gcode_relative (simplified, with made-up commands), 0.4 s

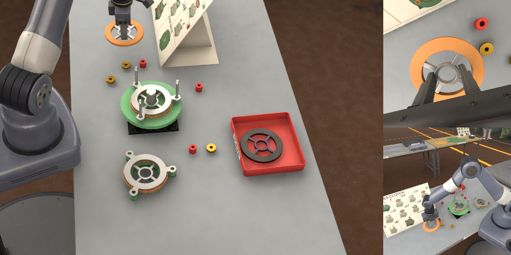R 458 332 877, 1 0 -100, -39 -92 0, 42. Base. Camera -95 -1137 2277, 31 56 -77, 90 -44 5

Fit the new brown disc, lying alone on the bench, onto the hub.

G91 G1 X-9.9 Y-73.7 Z58.8 A-0.2 B0.0 C1.3 S32.9
